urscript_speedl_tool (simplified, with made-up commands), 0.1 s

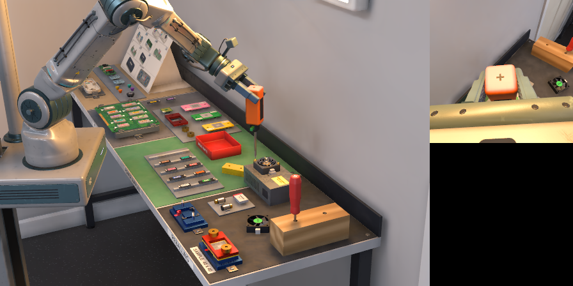R 100 659 1792, 76 55 -34, -41 0 -91, 42. Base. Camera 943, -1 41 91, 100 3 0

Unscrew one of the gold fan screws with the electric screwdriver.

speedl(in_tool([-0.030, 0.006, 0.011, 0.00, 0.00, 0.00]), a=5)
rq_move(181)
set_base([0.000, 0.000, 0.00])
